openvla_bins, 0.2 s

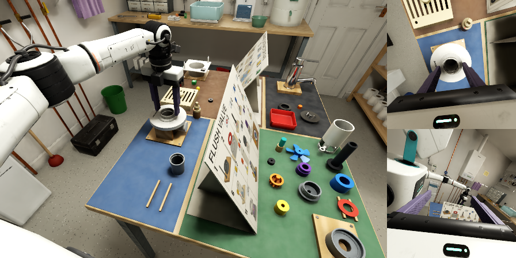R 258 30 72, -84 -32 44, 50 -76 41, 128. L -99 -74 671, 0 72 69, 93 24 -26, 70. Base. Camera 525, 0 -73 -69

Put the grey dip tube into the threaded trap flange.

128 128 128 128 128 128 255 134 133 105 135 132 129 140 128 128 128
